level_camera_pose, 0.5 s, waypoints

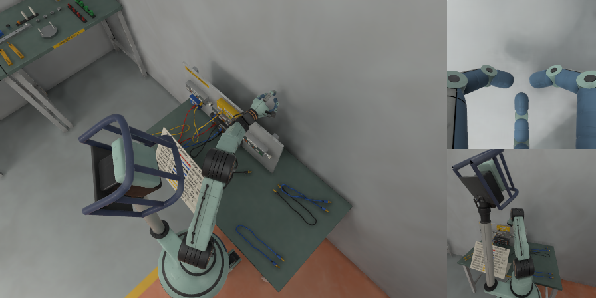R 222 1079 791, 70 6 71, -10 100 1, 23, tips 0 -19 132, 17 10 132, -17 10 133. Base. Camera 2278, -2 90 43, 100 2 0
R555770448570506571490600501023t500500500i500500500m500500500 B500500500

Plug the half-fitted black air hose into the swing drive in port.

Rt500500501 B480569499
